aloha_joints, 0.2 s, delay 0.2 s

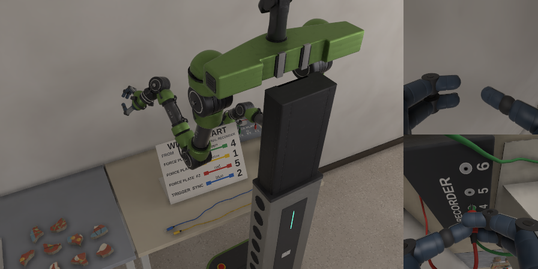R joints -9 -5 94 17 -43 -161, 504 -58 103, 4 51 -86, -99 11 1, 0, tips 0 -7 128, 12 -1 127, -12 12 131. L joints 5 12 120 -42 -101 -27, 622 388 432, 83 43 -35, -55 55 -63, 22, tips 0 20 129, 12 -19 131, -12 -19 130. Torso joints 755. Base. Camera -890 757 1487, 68 -35 -65, -48 -88 -3
[0.083, 0.202, 2.095, -0.729, -1.764, -0.469, 0.18, 0.000, 0.020, 0.129, 0.012, -0.019, 0.131, -0.012, -0.019, 0.130, -0.164, -0.088, 1.644, 0.303, -0.758, -2.804, 0.00, 0.000, -0.007, 0.128, 0.012, -0.001, 0.127, -0.012, 0.012, 0.131, 0.755, 0.000, 0.000, 0.000]

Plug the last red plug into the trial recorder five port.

[0.083, 0.202, 2.095, -0.728, -1.764, -0.469, 0.18, 0.000, 0.021, 0.130, 0.012, -0.019, 0.131, -0.012, -0.020, 0.130, -0.161, -0.081, 1.595, 0.314, -0.720, -2.839, 0.00, 0.000, 0.006, 0.121, 0.012, -0.007, 0.122, -0.012, -0.011, 0.113, 0.755, 0.000, 0.000, 0.000]
